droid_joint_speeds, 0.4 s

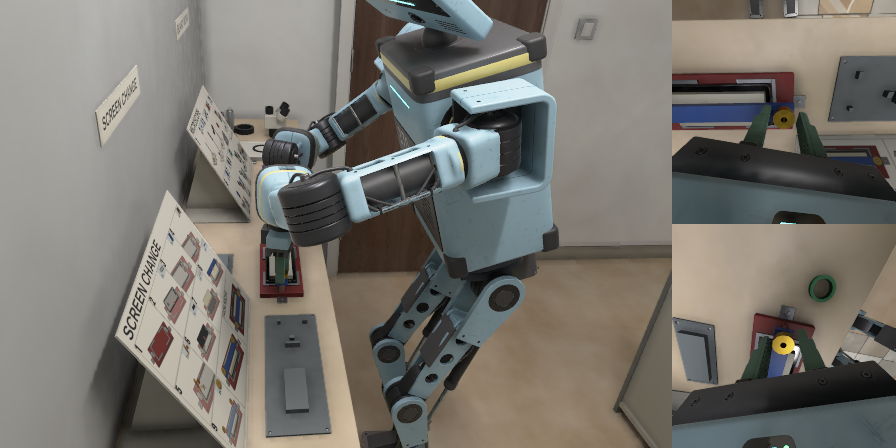R joints 56 31 -60 114 -131 104 131, 382 -133 828, 1 -1 -100, -91 -42 0, 37. L joints 97 23 -108 107 -107 72 -106, 384 64 830, 0 0 -100, 25 97 0, 37. Torso joints 469. Base. Camera 437 1093 1518, -14 -87 -48, -99 13 6

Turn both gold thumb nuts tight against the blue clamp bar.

[0.13, 0.05, -0.17, 0.01, 0.09, -0.10, -0.18, 0.66, -0.03, 0.01, 0.03, 0.00, -0.02, 0.03, 0.25, 0.67, 0.000, 0.000, 0.000, 0.000]
